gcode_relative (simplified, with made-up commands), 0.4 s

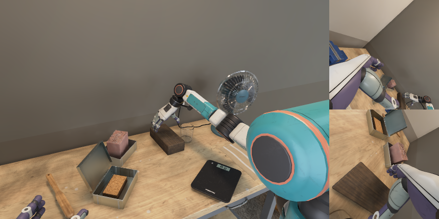R 533 -641 116, 3 -29 -96, 70 69 -19, 93, tips 15 -22 116, 21 115 112, 4 117 115, -13 117 112, -28 112 90. L 526 112 329, -4 -100 -3, -99 3 10, 93, tips 15 10 122, 21 -103 119, 4 -105 123, -13 -106 119, -28 -101 98. Camera 232 346 703, 28 -86 -43, -95 -32 3

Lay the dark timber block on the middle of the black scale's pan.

T1 G91 G1 X1.2 Y-4.7 Z-31.6
T2 G91 G1 X0.0 Y0.1 Z0.0
